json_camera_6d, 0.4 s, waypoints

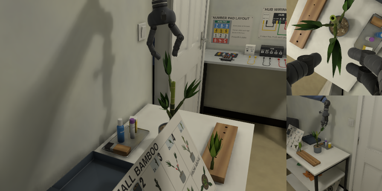R 94 -175 989, 16 95 27, -99 15 6, 46, tips 0 -35 177, 15 34 178, -15 34 178. Base. Camera 613, -1 -92 -39
{"arm": {"position": [0.094, -0.175, 0.989], "rotation": [-0.017, 0.276, -0.961, -0.988, 0.145, 0.059], "gripper": 0.046, "thumb": [0.000, -0.035, 0.177], "index": [0.015, 0.034, 0.178], "middle": [-0.015, 0.034, 0.178]}, "base": [0.000, 0.000, 0.000]}

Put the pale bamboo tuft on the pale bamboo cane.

{"arm": {"position": [0.087, -0.180, 0.936], "rotation": [-0.030, 0.305, -0.952, -0.988, 0.133, 0.074], "gripper": 0.054, "thumb": [0.000, -0.039, 0.177], "index": [0.015, 0.038, 0.178], "middle": [-0.015, 0.038, 0.178]}, "base": [0.000, 0.000, 0.000]}
